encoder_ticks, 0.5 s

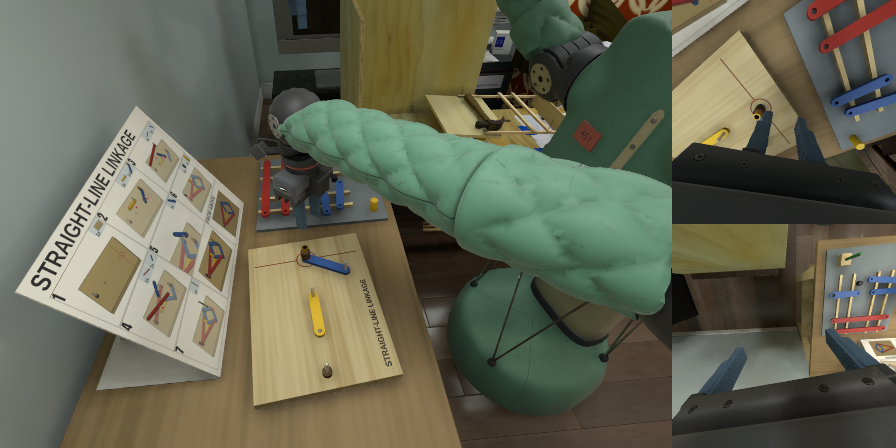R joints -18 126 26 100 124 -88 23, 685 -511 321, 0 0 -100, 0 100 0, 110. L joints 110 22 -107 96 -72 80 19, 773 -35 96, -1 1 -100, -77 -64 0, 32. Torso joints 476. Camera 845 467 576, -17 -69 -71, -97 26 -1
1846,3476,2345,3180,3456,1044,2307,110,3303,2298,826,3136,1226,2955,2263,32,476

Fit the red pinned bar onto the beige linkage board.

1848,3477,2345,3182,3456,1044,2309,110,3254,2131,886,2954,1218,2996,1914,32,476
